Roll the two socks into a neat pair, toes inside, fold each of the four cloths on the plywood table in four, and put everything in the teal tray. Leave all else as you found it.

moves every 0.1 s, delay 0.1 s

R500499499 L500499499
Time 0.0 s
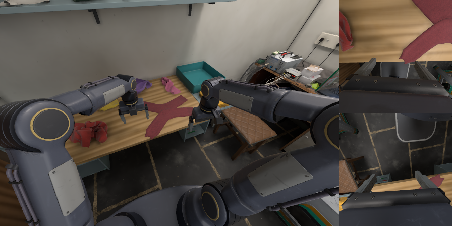C547 R537621339500600500404500471110e569534274 L453628356500600500596500529110e435545284

hold
L499500498 B501499500
L499500496 B502498501
L499499495 B504498502
L500499494 B505497502
L500499494500501500500 B506497502
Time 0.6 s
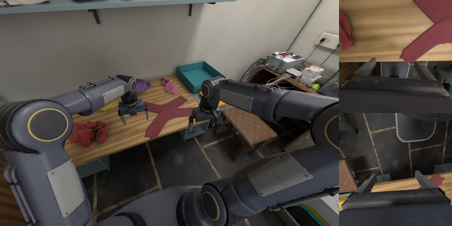C547 R537621340500600500404500471110e569534273 L453628355500600500596500529110e435544283

L500499492 B506496502
L500499491 B507495503
L500499490 B508494503
L500499489500501500500 B510494504
L499500488 B511493504
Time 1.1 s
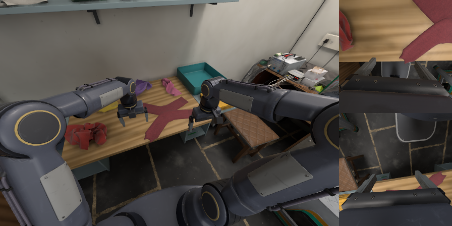C547 R537621340500600500404500471110e569534274 L453628350500600500596500528110e434542280

L499500488500501500500 B511493504
L500499487 B512493504
L500499485500501500500 B513492505
L499499485 B513491505
L499499485500501500500 B513491505
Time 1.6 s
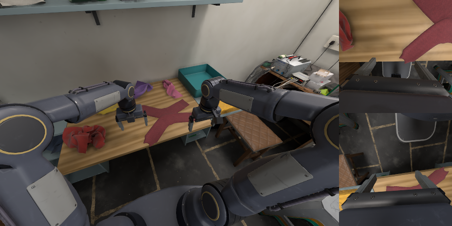C547 R537621339500600500404500471110e569534274 L453628344500600500597500526110e432539274

L499499485 B514491505
L499500485500501500500 B514491506
L499500484500501500500 B515491506
L499499483500502500500 B515491505
L499499484 B515490505
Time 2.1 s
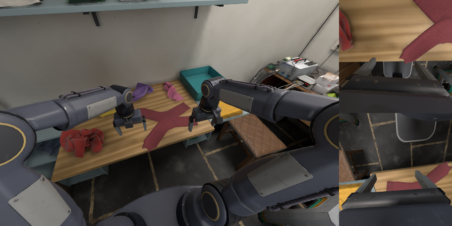C547 R537621340500600500404500471110e569534273 L453628337500600500597500524110e431537269

L499499485500501500500 B514490506
L499499484500501500500 B514491506
L499499483 B514491505
L498500484500501500500 B514491505
L499500486 B514491505
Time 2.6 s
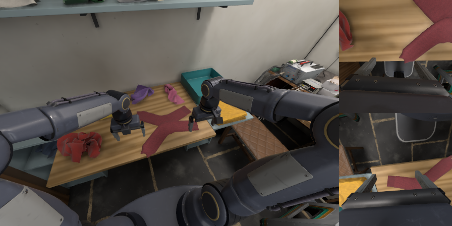C547 R537621340500600500404500471110e569534273 L452628329500600500597500522110e429535262

L499499486500501500500 B513492505
L499499486 B512492505
L498499486500501500500 B512493505
L499500487 B511493504
L499500489500501500500 B511493504
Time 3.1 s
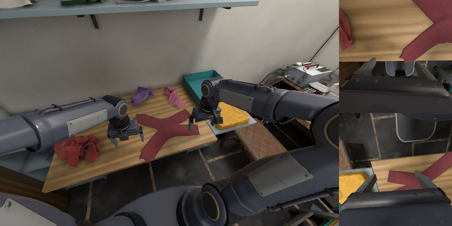C547 R537621340500600500404500471110e569534273 L452628322500600500598500521110e427534257

L499499490 B510493504
L499499490500501500500 B509494503
L499499491 B507495503
L499499492 B507496503
L499500493 B506497502
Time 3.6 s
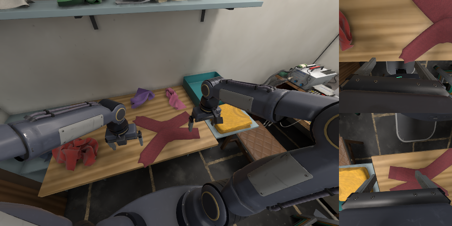C547 R537621340500600500404500471110e569534274 L451628317500600500598500519110e425533253

L499500495500501499500 B505497501
L500499495 B503497501
L500499496500500500500 B502498501
hold
hold
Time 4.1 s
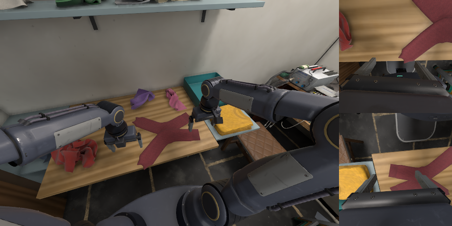C547 R537621340500600500404500471110e569534274 L451628315500600500598500519110e425533251

hold
hold
R499508503500502500492 L505507499500494500492
R498518507500504500485 L510514499500487500485
R498522508500505500500 L512517499500484500500
R498521508500506500477 L512516499500484500477
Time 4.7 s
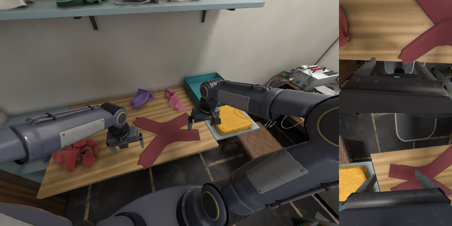C547 R537625341500600499404500474110e568534277 L453631315500600500596500528110e426533253

R498521508501506500500 L512516498500484500500
R498521508501505500492 L512516498500484500478
R498521508500505500500 L512516499501485500500
R497521508500506500493 L512517499501485500493
R497521508500506500500 L512517498500484500500
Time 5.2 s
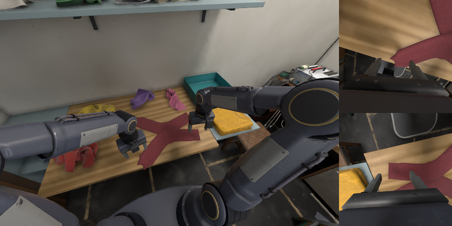C547 R536637346500600500401500484079e565535287 L460640315500600500584500554079e432534260

R497521508501505500492 L512517498500484500492
R498521509501505500500 L512517499500484500500
R498521508500505500492 L511516499500484499492
R498521508500505500500 L512516499500484499500
R497519508501505500500 L511515499501486500500
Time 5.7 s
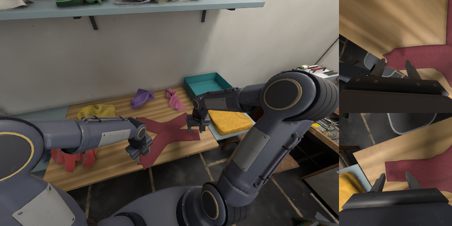C547 R534649351500600500400500494056e561539298 L466650315500600500564500576056e439535267

R498512505 L507510499501491500500
R499504501500501500500
L499499499500500500500
hold
L500499499
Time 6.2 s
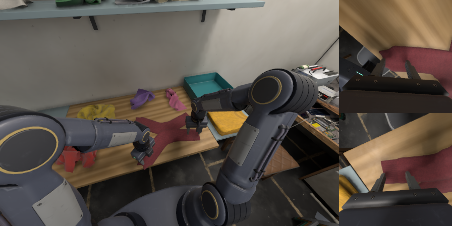C547 R534654353500600500400500498056e559541303 L469654315500600500553500585056e444536270

hold
hold
L500499498
R499498498
hold
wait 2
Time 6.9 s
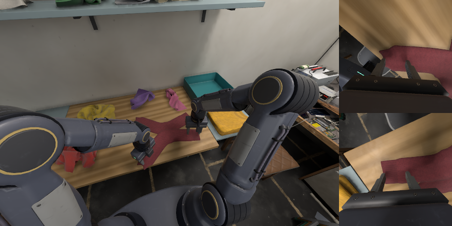C547 R534654353500600500400500498056e559540303 L469654314500600500554500584056e444536270

hold
R500501499 L500501499
R500502499 L500502499
R500502499 L499502499
R500501499 L499502499
R500501499
R500502499 L500502499
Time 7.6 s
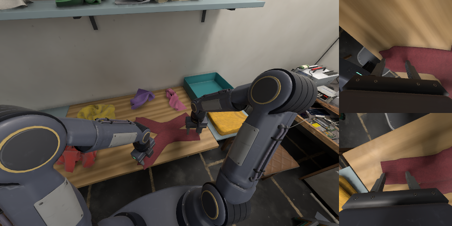C547 R534655353500600500400500498056e559541304 L469655314500600500554500584056e444536270

R499502499 L500502499
R499502499 L500502499
R500501500 L500501499
R500501499 L499501499
R500501499 L499502499
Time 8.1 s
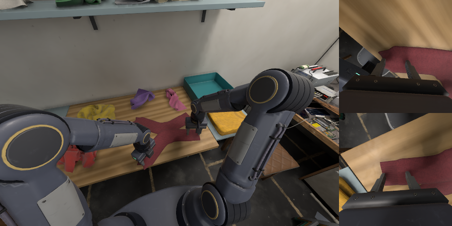C547 R534656353500600500400500498056e559541305 L469656314500600500554500584056e445537271

R499501499 L500502499
R500501500 L500502499
R500502499
R500502499 L500501499
L500501499
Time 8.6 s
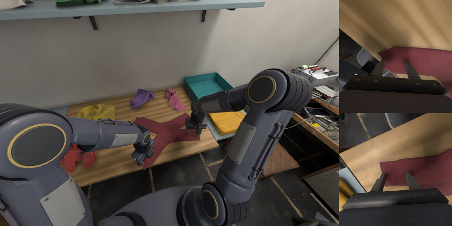C547 R534658353500600500400500498056e559542306 L469657314500600500553500584056e445537272

hold
hold
R499500499
R499501499 L500501499
hold
R500501499 L499501499
R500502499 L500502499
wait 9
R499502499500500500494 L500501500500500500494
R498501499
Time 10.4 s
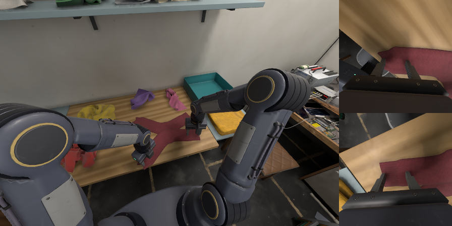C547 R534658353500600500400500498056e558542306 L469658315500600500553500584055e446537273

R497501499500500500490 L501502501500500500490
R496502499 L502502502
R496502499500500501490 L502501502500500500490
R497502499500500501492 L501501501499500500492
R497501499500500500490 L501502501500500500490
